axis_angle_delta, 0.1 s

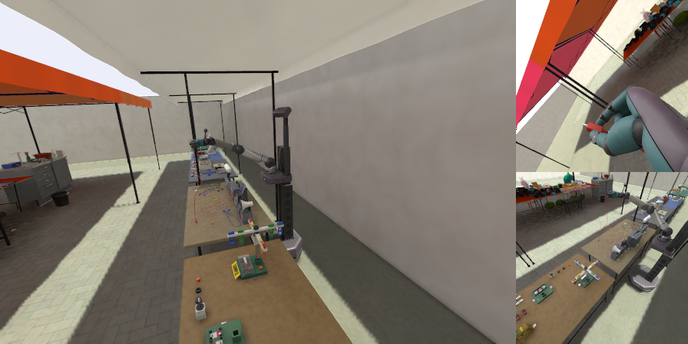R 811 259 668, 24 97 2, 97 -24 0, 1, tips 18 35 124, 16 57 126, 7 45 63, -10 44 56, -22 42 51. Base. Camera 787 2082 882, -26 -93 -27, -96 29 -5

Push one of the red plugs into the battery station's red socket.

position: -0.2 -4.8 -4.8; rotation: -0.92 0.14 0.38 9.3; gripper: 0.0; thumb: 0.1 1.5 -0.5; index: 0.3 -1.6 -0.6; middle: 0.0 0.0 0.0; ring: 0.0 0.0 0.0; little: 0.0 0.0 0.0
base: 0.0 0.0 0.0
